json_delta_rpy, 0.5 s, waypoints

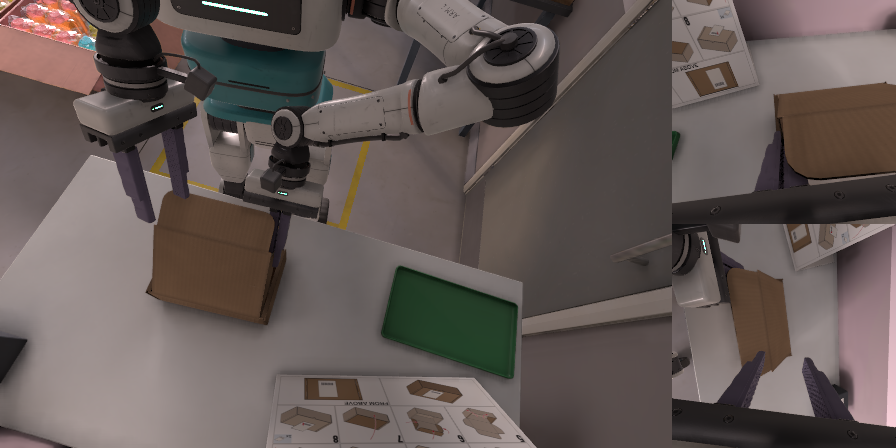R 435 -57 1081, 41 -1 -91, 85 -35 39, 57. L 451 101 922, 60 -7 -80, -8 -100 3, 2. Base. Camera 643 170 1548, -41 6 -91, -11 99 12

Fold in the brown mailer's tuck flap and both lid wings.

{"right": {"position": {"x": 4.1, "y": 48.1, "z": -42.2}, "rotation": {"roll": -4.5, "pitch": -0.2, "yaw": 14.2}, "grip": 0.48}, "left": {"position": {"x": 0.9, "y": 0.5, "z": -1.6}, "rotation": {"roll": -0.1, "pitch": 0.4, "yaw": 0.1}, "grip": 0.03}, "base": {"forward": 0.1, "left": 0.1, "turn_left": 0.0}}
